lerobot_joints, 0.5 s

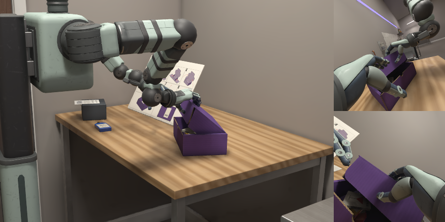R joints 97 4 48 109 52 83 23, 529 1 917, 61 30 -73, 79 -13 60, 42, tips 14 11 105, 18 65 106, 3 66 105, -11 66 102. L joints 93 50 36 91 -33 -36 -69, 469 131 910, -18 -68 -71, -57 66 -49, 81, tips 13 8 104, 18 -87 105, 3 -88 105, -10 -88 102. Torso joints 758. Base. Camera -290 -1358 1307, 45 86 -25, 88 -47 1
{"right_j1.pos": 96.9, "right_j2.pos": 3.9, "right_j3.pos": 47.7, "right_j4.pos": 109.0, "right_j5.pos": 51.7, "right_j6.pos": 83.3, "right_j7.pos": 22.5, "right_grip.pos": 53, "right_thumb_x.pos": 13.8, "right_thumb_y.pos": 10.7, "right_thumb_z.pos": 104.8, "right_index_x.pos": 17.5, "right_index_y.pos": 65.5, "right_index_z.pos": 105.5, "right_middle_x.pos": 3.5, "right_middle_y.pos": 66.0, "right_middle_z.pos": 105.1, "right_ring_x.pos": -10.5, "right_ring_y.pos": 66.3, "right_ring_z.pos": 102.3, "left_j1.pos": 93.3, "left_j2.pos": 49.7, "left_j3.pos": 35.7, "left_j4.pos": 91.0, "left_j5.pos": -33.4, "left_j6.pos": -35.9, "left_j7.pos": -68.7, "left_grip.pos": 100, "left_thumb_x.pos": 12.8, "left_thumb_y.pos": 8.5, "left_thumb_z.pos": 103.7, "left_index_x.pos": 17.6, "left_index_y.pos": -87.0, "left_index_z.pos": 105.0, "left_middle_x.pos": 3.5, "left_middle_y.pos": -87.7, "left_middle_z.pos": 105.2, "left_ring_x.pos": -10.4, "left_ring_y.pos": -88.3, "left_ring_z.pos": 102.0, "t1.pos": 758.2, "forward.pos": 0.0, "left.pos": 0.0, "turn_left.pos": 0.0}

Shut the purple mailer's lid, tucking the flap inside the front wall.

{"right_j1.pos": 91.2, "right_j2.pos": 2.5, "right_j3.pos": 47.4, "right_j4.pos": 105.7, "right_j5.pos": 52.5, "right_j6.pos": 91.8, "right_j7.pos": 20.2, "right_grip.pos": 52, "right_thumb_x.pos": 11.8, "right_thumb_y.pos": 10.7, "right_thumb_z.pos": 104.8, "right_index_x.pos": 17.5, "right_index_y.pos": 64.1, "right_index_z.pos": 105.7, "right_middle_x.pos": 3.5, "right_middle_y.pos": 66.2, "right_middle_z.pos": 105.1, "right_ring_x.pos": -10.6, "right_ring_y.pos": 67.0, "right_ring_z.pos": 102.3, "left_j1.pos": 93.2, "left_j2.pos": 49.7, "left_j3.pos": 35.8, "left_j4.pos": 90.9, "left_j5.pos": -33.5, "left_j6.pos": -35.9, "left_j7.pos": -68.5, "left_grip.pos": 100, "left_thumb_x.pos": 12.7, "left_thumb_y.pos": 8.8, "left_thumb_z.pos": 104.7, "left_index_x.pos": 17.6, "left_index_y.pos": -87.7, "left_index_z.pos": 105.0, "left_middle_x.pos": 3.5, "left_middle_y.pos": -87.7, "left_middle_z.pos": 105.2, "left_ring_x.pos": -10.4, "left_ring_y.pos": -88.8, "left_ring_z.pos": 102.0, "t1.pos": 758.0, "forward.pos": 0.0, "left.pos": 0.0, "turn_left.pos": 0.0}
